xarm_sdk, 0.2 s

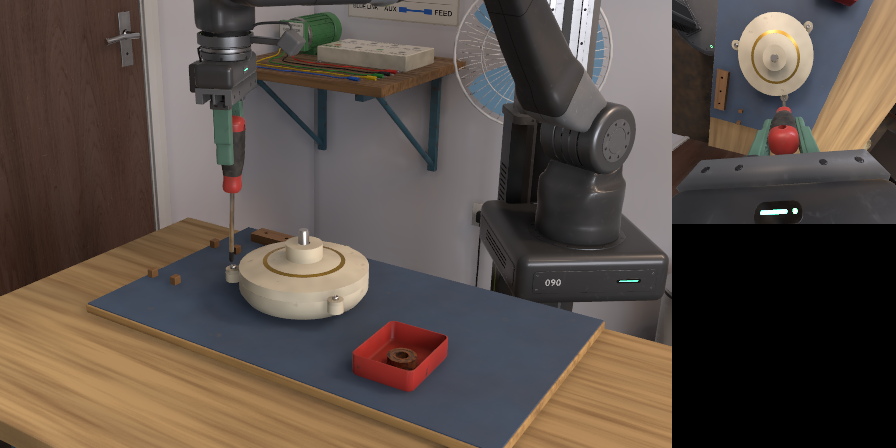R 364 -586 222, -1 0 -100, 97 -25 -1, 31. Camera 1434 -517 529, -93 6 -36, 6 100 1
arm.set_servo_cartesian([363.9, -585.9, 221.7, -179.4, 0.1, 75.7])
arm.set_gripper_position(243)

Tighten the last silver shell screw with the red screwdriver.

arm.set_servo_cartesian([362.1, -585.3, 221.9, -179.6, -0.5, 103.7])
arm.set_gripper_position(168)
